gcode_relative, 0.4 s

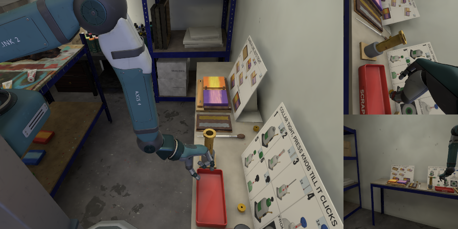R 83 -537 127, -30 -34 -89, 47 -87 17, 25, tips 15 19 124, 15 75 125, 7 43 74. Base. Camera -341 -461 735, 77 3 -64, -1 -100 -6

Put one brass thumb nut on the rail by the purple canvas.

G91 G1 X-49.9 Y-62.5 Z-28.5 A1.7 B8.8 C3.2 S25.2
